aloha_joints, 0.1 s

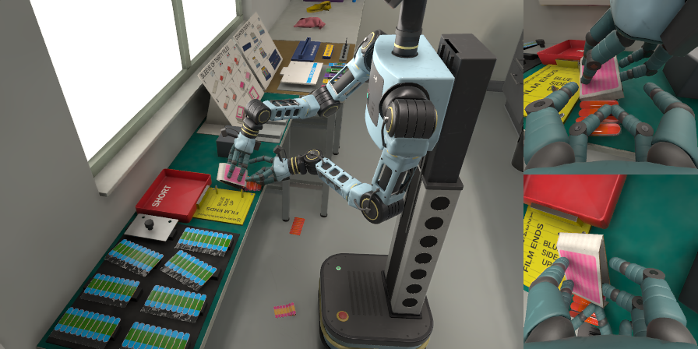R joints 32 14 -42 91 26 -79 123, 554 -47 847, 40 22 -89, 20 -97 -15, 54, tips 19 -64 131, 19 6 129, -19 -9 121, -19 -64 131. L joints 2 1 -55 89 -70 -56 171, 487 -27 836, 97 0 -26, 0 -100 0, 87, tips 19 52 131, 19 -51 131, -19 -6 131, -19 7 131. Torso joints 713. Base. Camera 335 1083 1675, 9 -79 -60, -100 -8 -3
[0.032, 0.025, -0.955, 1.554, -1.228, -0.975, 2.988, 0.78, 0.019, 0.052, 0.131, 0.019, -0.051, 0.131, -0.019, -0.006, 0.131, -0.019, 0.007, 0.131, 0.565, 0.250, -0.732, 1.586, 0.446, -1.380, 2.140, 0.48, 0.019, -0.064, 0.131, 0.019, 0.006, 0.129, -0.019, -0.009, 0.121, -0.019, -0.064, 0.131, 0.713, 0.000, 0.000, 0.000]

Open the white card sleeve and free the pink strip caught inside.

[0.035, 0.016, -0.938, 1.546, -1.231, -0.993, 2.991, 0.78, 0.019, 0.051, 0.131, 0.019, -0.052, 0.131, -0.019, 0.001, 0.129, -0.019, 0.002, 0.129, 0.566, 0.248, -0.733, 1.580, 0.444, -1.379, 2.140, 0.45, 0.019, -0.062, 0.132, 0.019, 0.005, 0.129, -0.019, -0.010, 0.120, -0.019, -0.063, 0.131, 0.713, 0.000, 0.000, 0.000]
